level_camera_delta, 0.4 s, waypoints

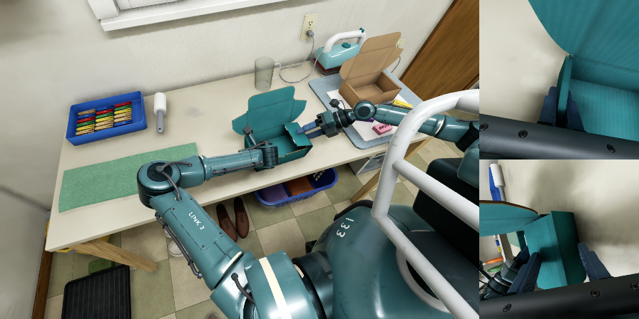R 226 644 525, -80 59 1, 58 79 21, 59. L 23 677 473, -22 76 61, 94 0 33, 9. Base. Camera 705, -2 84 54, 100 2 0

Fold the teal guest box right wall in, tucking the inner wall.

R480492494503500489500 L500510497499501500491 B500500500
